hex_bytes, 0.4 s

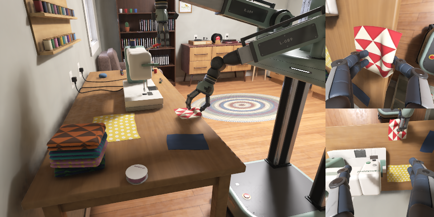R -6 94 1063, 0 100 0, 21 0 -98, 126, tips 0 -75 146, 12 74 147, -12 74 147. L 154 409 960, -44 89 -9, 87 45 19, 50, tips 0 34 146, 12 -33 147, -12 -33 146. Camera 432, -1 39 92, 100 2 0

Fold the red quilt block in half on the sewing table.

8008008008008008000008008008008008008008008008007FB81E7E8800800800BB68007B180180083D80180083D801
